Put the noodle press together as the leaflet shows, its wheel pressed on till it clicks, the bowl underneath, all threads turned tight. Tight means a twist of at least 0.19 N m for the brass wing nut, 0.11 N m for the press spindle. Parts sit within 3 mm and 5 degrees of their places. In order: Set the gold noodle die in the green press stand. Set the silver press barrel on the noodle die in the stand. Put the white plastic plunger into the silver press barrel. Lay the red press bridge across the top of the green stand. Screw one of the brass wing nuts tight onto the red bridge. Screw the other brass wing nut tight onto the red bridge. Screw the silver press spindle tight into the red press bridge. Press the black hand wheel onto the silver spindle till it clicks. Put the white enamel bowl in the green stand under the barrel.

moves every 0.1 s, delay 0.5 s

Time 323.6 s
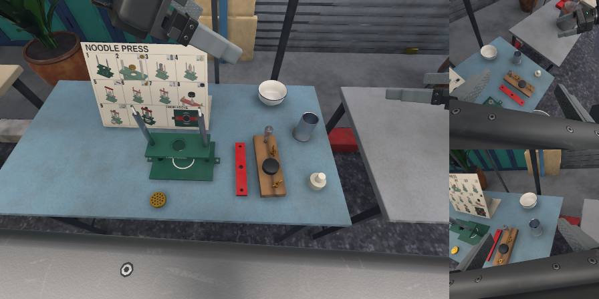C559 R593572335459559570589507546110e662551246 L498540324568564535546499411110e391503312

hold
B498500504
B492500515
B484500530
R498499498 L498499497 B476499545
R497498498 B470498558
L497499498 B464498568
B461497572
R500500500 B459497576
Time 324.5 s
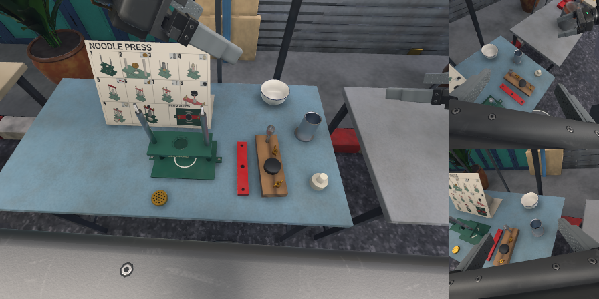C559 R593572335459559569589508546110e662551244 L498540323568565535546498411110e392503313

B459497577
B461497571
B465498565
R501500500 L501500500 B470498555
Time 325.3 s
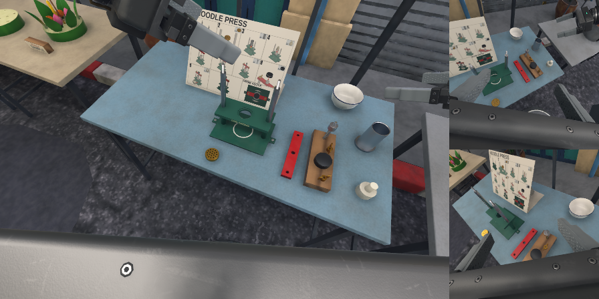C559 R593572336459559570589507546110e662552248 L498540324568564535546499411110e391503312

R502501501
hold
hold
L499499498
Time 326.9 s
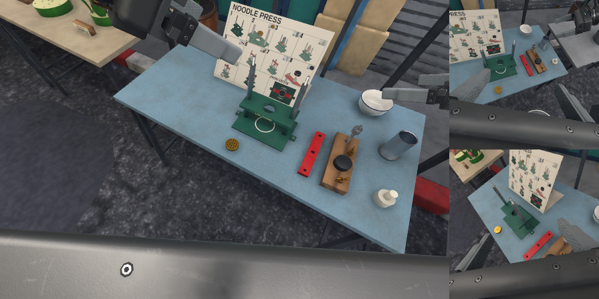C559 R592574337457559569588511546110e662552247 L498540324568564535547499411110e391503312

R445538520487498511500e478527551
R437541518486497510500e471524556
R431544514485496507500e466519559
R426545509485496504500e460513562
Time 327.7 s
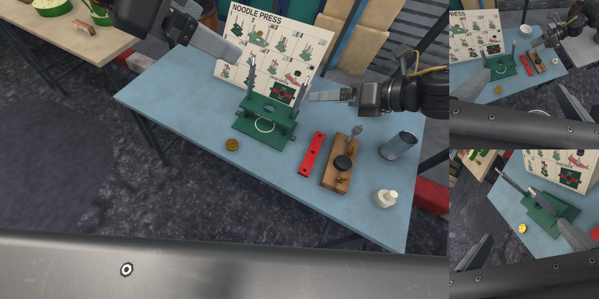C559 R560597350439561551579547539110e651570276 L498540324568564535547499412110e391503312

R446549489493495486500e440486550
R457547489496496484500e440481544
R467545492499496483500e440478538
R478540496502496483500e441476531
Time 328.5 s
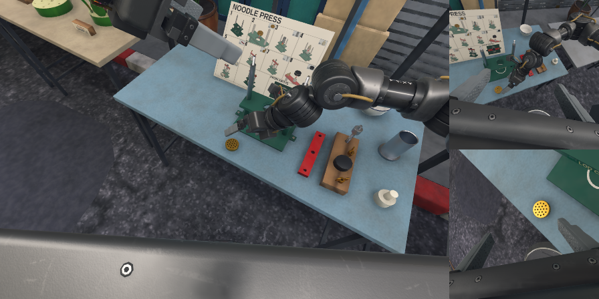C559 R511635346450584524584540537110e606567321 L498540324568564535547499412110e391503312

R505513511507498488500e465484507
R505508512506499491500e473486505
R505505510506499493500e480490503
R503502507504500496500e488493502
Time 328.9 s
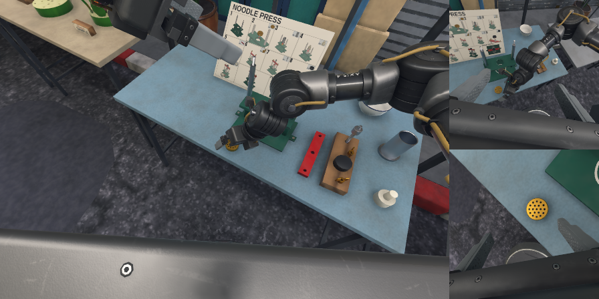C559 R508648348469591528589518542110e586559329 L498540324568564535547499411110e391503312

R502501502e494496501
hold
hold
R500500500
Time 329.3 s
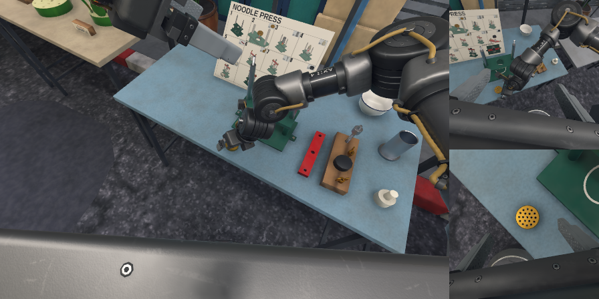C559 R509651352479591535590504544110e577554331 L498540324568564535547499411110e391503312

hold
R499503501500500500470
R498511503
R496519507500499499500
R495525509
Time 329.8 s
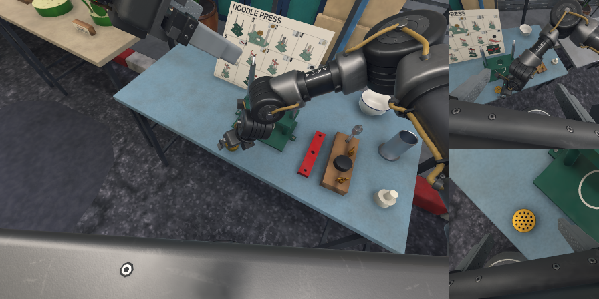C559 R510652353481591537590500544110e574553331 L498540324568564535546499411110e391503312

R495525510
R496521507
R497514505
R498507502
hold
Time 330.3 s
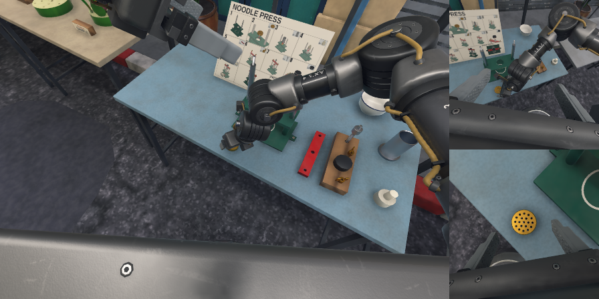C559 R509655354482591537590500545083e573555331 L498540324568564535547499411110e391503312

R500500500
R501500500500500500460
R501500500500500500460
R500500500500500500460
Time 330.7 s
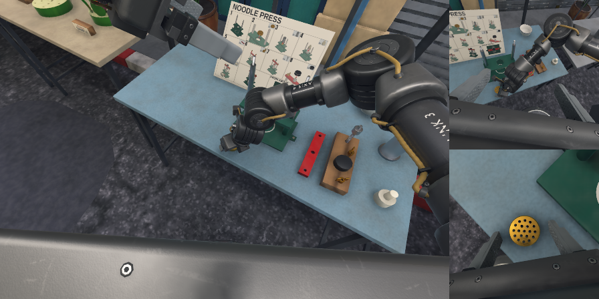C559 R507664357482591537589500545080e570562330 L498540324568564535547499411110e391503312

R500499500500500500460
R500499500500500500490
R500499500500500500490
R500499500500500500490
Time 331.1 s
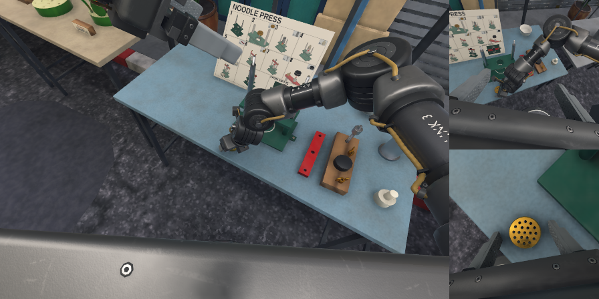C559 R507664357482591537589500545078e570563330 L498540324568564535546499411110e391503312

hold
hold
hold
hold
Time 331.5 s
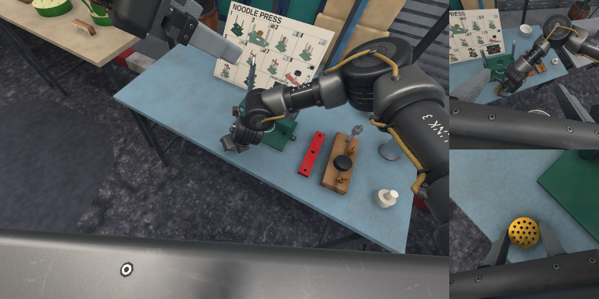C559 R507664357482591537589500545050e570563330 L498540324568564535546499411110e391503312

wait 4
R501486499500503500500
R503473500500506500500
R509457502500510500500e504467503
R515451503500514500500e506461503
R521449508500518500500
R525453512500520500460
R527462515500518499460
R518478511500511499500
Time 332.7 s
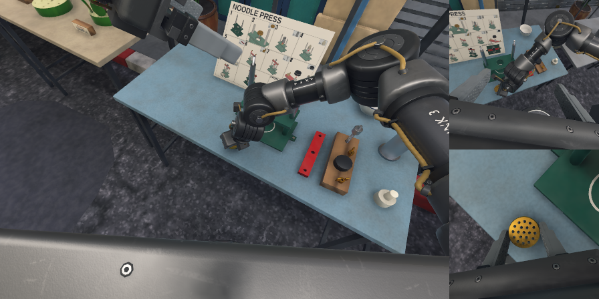C559 R508656358484591538592500539051e571557331 L498540324568564535546499411110e391503312

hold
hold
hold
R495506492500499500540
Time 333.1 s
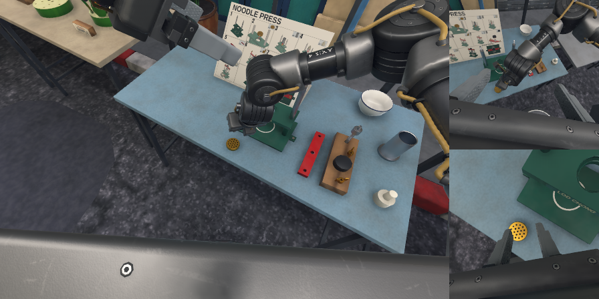C559 R516640361492591541598500519040e573546331 L498540324568564535546499411110e391503312

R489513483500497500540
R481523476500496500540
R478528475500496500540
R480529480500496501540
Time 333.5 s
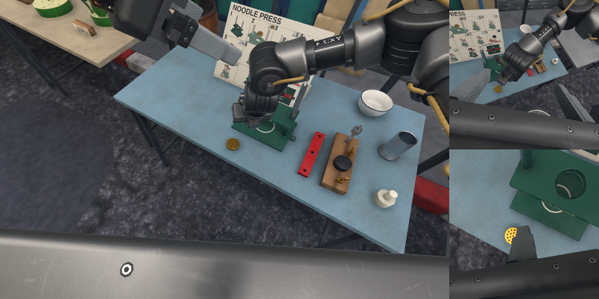C559 R519637363495591541599499513000e575542331 L498540324568564535547499411110e391503312

R485525487500497501540
R492521497500499500536
R496517502
R499510504500500500500
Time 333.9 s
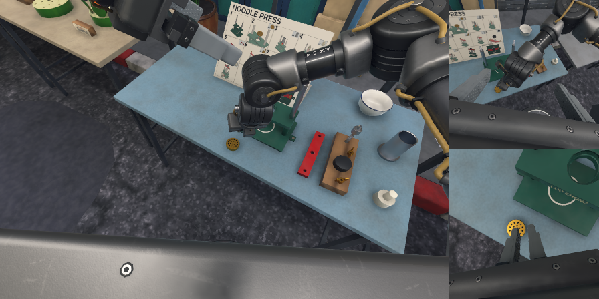C559 R513644356494591541599499517029e570548332 L498540324568564535546499411110e391503312

hold
hold
hold
R500508504
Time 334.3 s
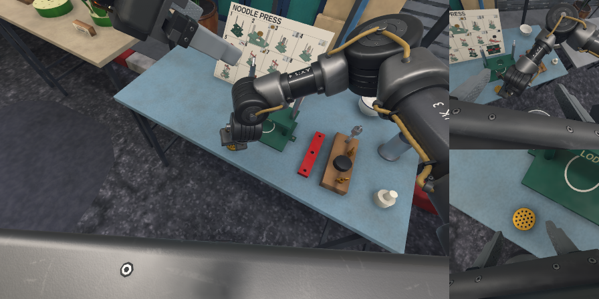C559 R509652353493591541598500519079e566554331 L498540324568564535547499411110e391503312

R499517507
R499524510
R498524510
R498520509
R498515506
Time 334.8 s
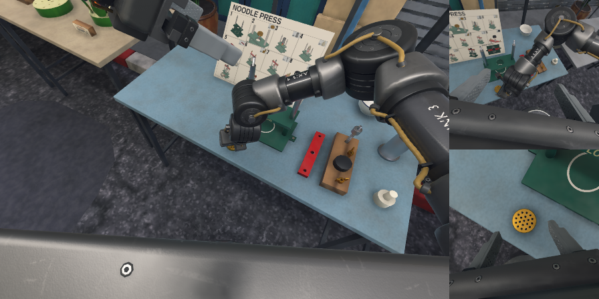C559 R509653354492591541598500519080e566556331 L498540324568564535546499411110e391503312

R500508503
R500503501
hold
R500499500500500501460
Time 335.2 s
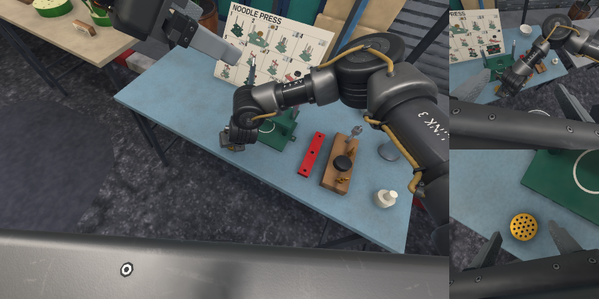C559 R509661357492591540598500519080e565562330 L498540324568564535547499411110e391503312

R500500500500500500460
R500500500500500500460
hold
R500500500500500500460
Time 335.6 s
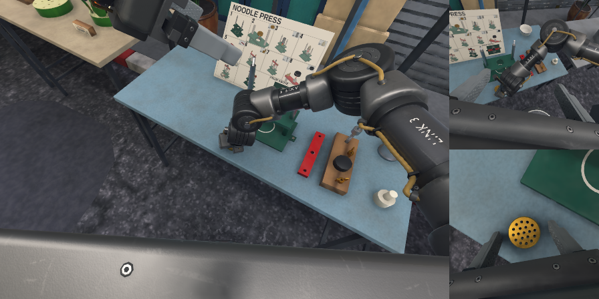C559 R508665358492591540598500519080e564565330 L498540324568564535547499411110e391503312

R500499500500500500460
R501499500501500500490
R501499500501500500490e500496501
R500500500500500500490
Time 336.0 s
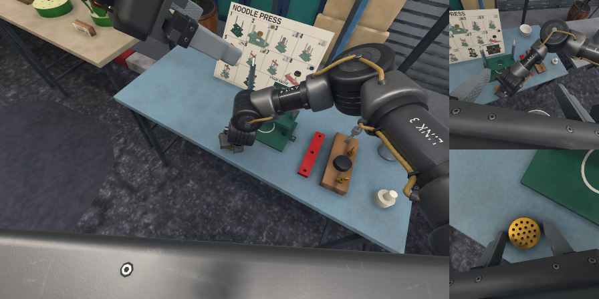C559 R508665359492591540598500519057e564565330 L498540324568564535546499411110e391503312

hold
hold
hold
hold
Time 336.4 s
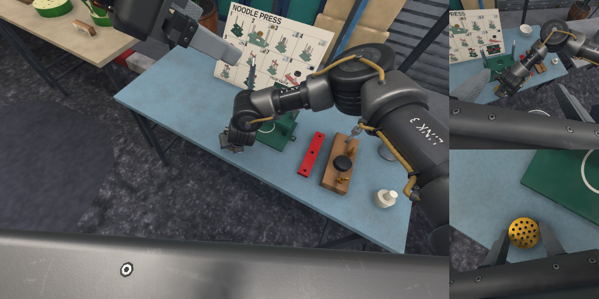C559 R508665358492591541598500519050e564565330 L498540324568564535546499411110e391503312

hold
R501487499500501500500
R502474500500502500500
R505458502500506500500
R510451503500510500500
R516446506500514500500
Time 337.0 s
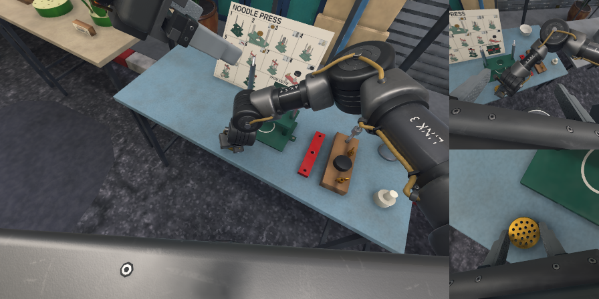C559 R508665359492591541598500519050e564564330 L498540324568564535547499411110e391503312

R523448510500516500500e509461502
R530454516500518499500
R536461522500518499500
R540472527500518500500
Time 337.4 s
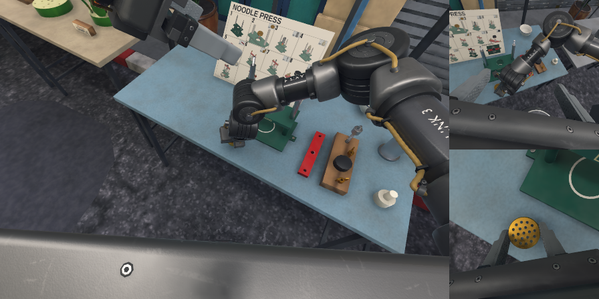C559 R509654359494591541599500514050e565559331 L498540324568564535546498411110e391503312

R542481531500516500500
R542492533500512500500
R538500533500508500500
R530507528
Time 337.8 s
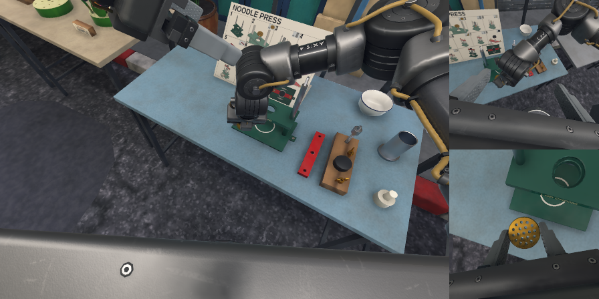C559 R518636363503591541600500493050e569545331 L498540324568564535546499411110e391503312

R521510520
R511513511
R505514504
R501509500
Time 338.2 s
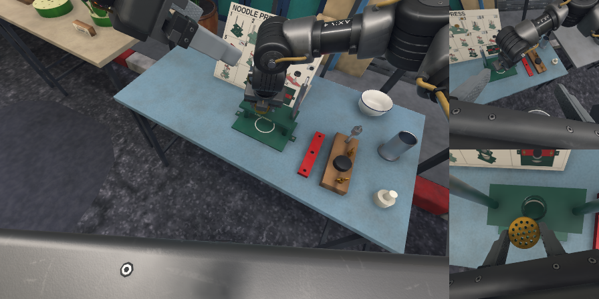C559 R534630375510591540597500475050e577540331 L498540324568564535546499411110e391503312

hold
R499500499
hold
hold
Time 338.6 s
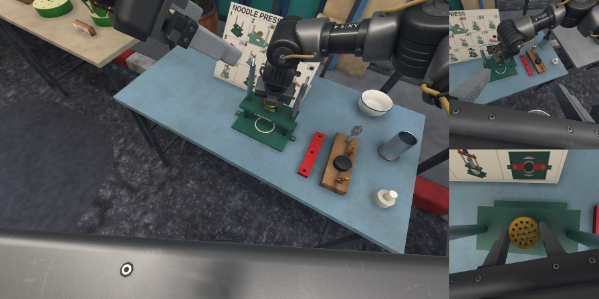C559 R541635382511591539596500473050e581543330 L498540324568564535547499411110e391503312

R500499500
R500499500501500499500
R500498500505500498500
R499498499508500498500
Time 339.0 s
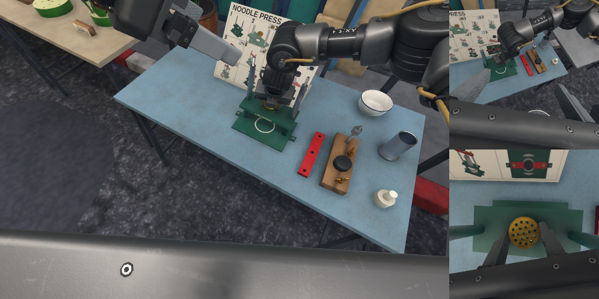C559 R541636382511591539596500473050e581545330 L498540324568564535546499411110e391503312

R499501499507500498500
R500504499
R500506500
R500505500e498501500
R499505500e497502501
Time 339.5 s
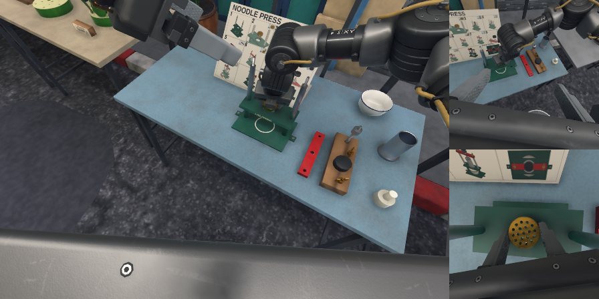C559 R541636382513589544596500473050e581545330 L498540324568564535546499411110e391503312

R499505499e498502500
R500506499e499504501
R500507499500500500500e499504501
hold
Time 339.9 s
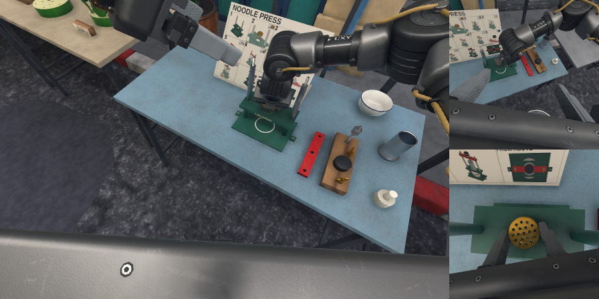C559 R541638382514587547596500473050e580546331 L498540324568564535546499411110e391503312

R500500500 L500499502
L501500502
hold
hold
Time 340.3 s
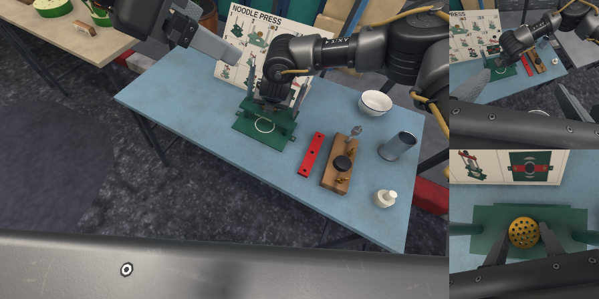C559 R541639383514587548596500473050e580547331 L498540324568564535546499411110e391503312

hold
hold
R501497499497500501500
R501494499495500502500
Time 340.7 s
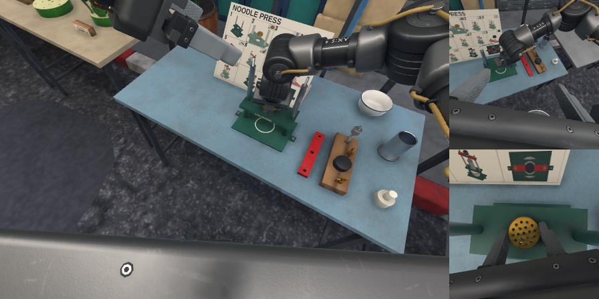C559 R540639382513587547596500472050e580547331 L498541324568564535546498411110e391503312

R501492500494500502500
R501493500495500501500
hold
R500498500
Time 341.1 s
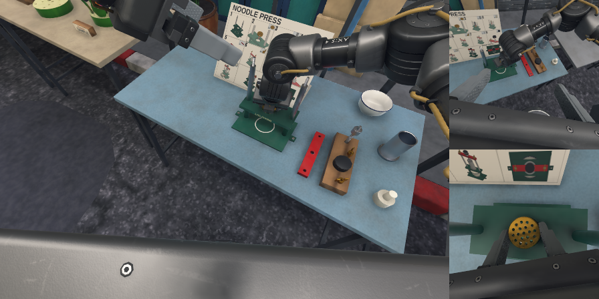C559 R540639382513588546596500473050e580547331 L498540324568564535547499411110e391503312

hold
hold
hold
R500499499503500499500
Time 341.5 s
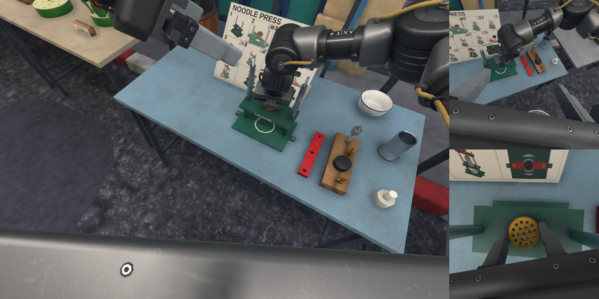C559 R541637382512591540596500473050e581545331 L498540324568564535546499411110e391503312

R500498499510500498500
R499499499512500497500
R499501499
R499504499
R500506499
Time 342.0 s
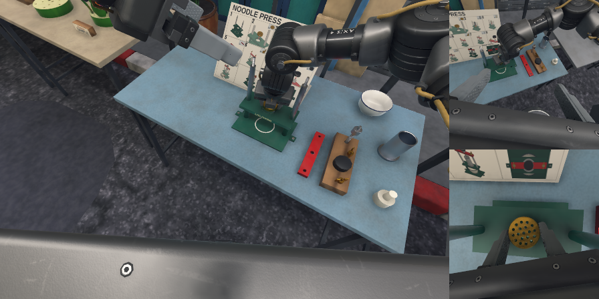C559 R541637382512591540596500473050e581545331 L498540324568564535546499411110e391503312

R500506500
R500505500
R500503500
R500502499
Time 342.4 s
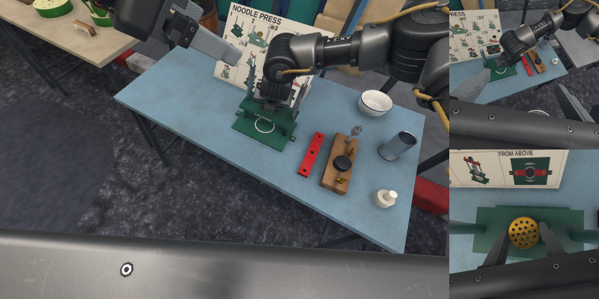C559 R541637382514585550596500472050e580546331 L498540324568564535546499411110e391503312

hold
hold
R500500500500500500500
hold
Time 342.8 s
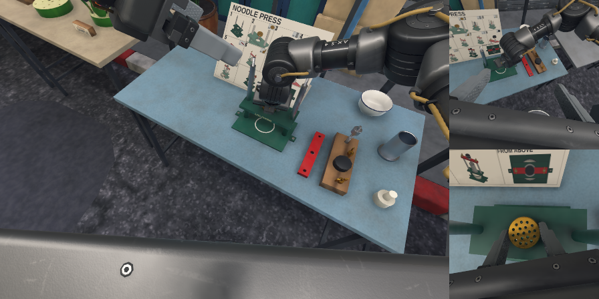C559 R541639382514585550596500472050e580547331 L498540324568564535547499411110e391503312

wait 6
R500500500500500500518
hold
hold
hold
hold
hold
R500497498
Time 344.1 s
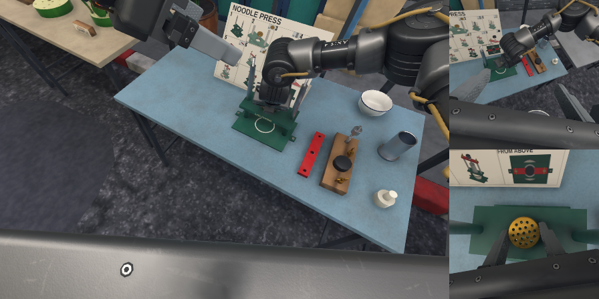C559 R541639382514585551596500473050e580547331 L498540324568564535546499411110e391503312

R498488492
R496478483
R494472472499503501500e497477500
R497474462499507501522e489467499
R507480454498510501500e489460497
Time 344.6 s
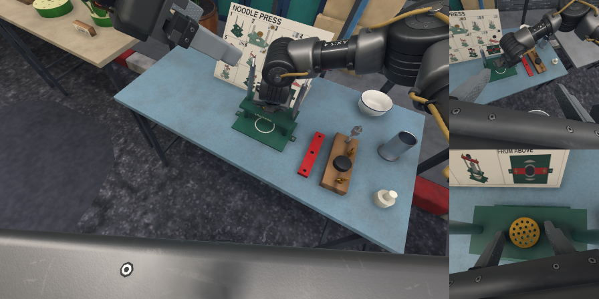C559 R541639382514585551596500473068e580547331 L498540324568564535546499411110e391503312

R522488451498511500500e493461495
R538494455497512500500e510469493
R550498461497512501500e526479491
R559500469497512501500
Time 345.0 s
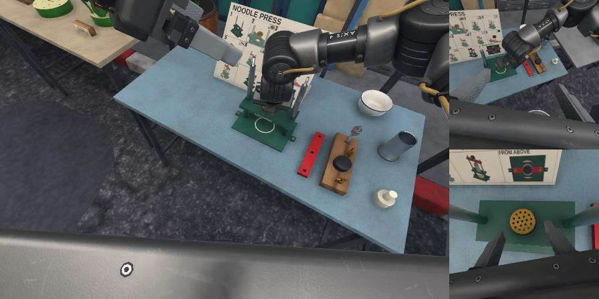C559 R539630373515586550595501469068e579539330 L498541324568564535546499411110e391503312

R563501474498511501500
R564501480498511500500
R564501484498510501500
R564501488498510501500
